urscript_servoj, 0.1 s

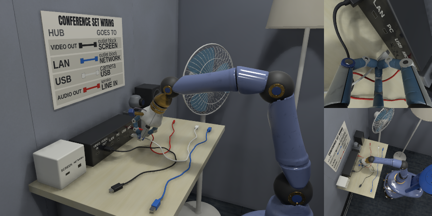R joints -11 9 -7 92 -4 47 73, 610 23 50, 54 -4 -84, 32 -91 25, 1, tips 0 -9 133, 5 3 130, -8 6 134. Torso joints 219. Base. Camera 156 792 441, 40 -87 -30, -91 -42 0
servoj([-0.1888, 0.1623, -0.1274, 1.5972, -0.0779, 0.8122, 1.2720])
rq_move(253)
set_thumb([0.000, -0.009, 0.133])
set_index([0.005, 0.003, 0.130])
set_middle([-0.008, 0.006, 0.134])
set_torso([0.219])
set_base([0.000, 0.000, 0.0000])

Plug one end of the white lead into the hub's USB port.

servoj([-0.1780, 0.2019, -0.1285, 1.5702, -0.0616, 0.8025, 1.2585])
rq_move(255)
set_thumb([0.000, -0.002, 0.128])
set_index([0.000, 0.000, 0.126])
set_middle([0.001, 0.000, 0.126])
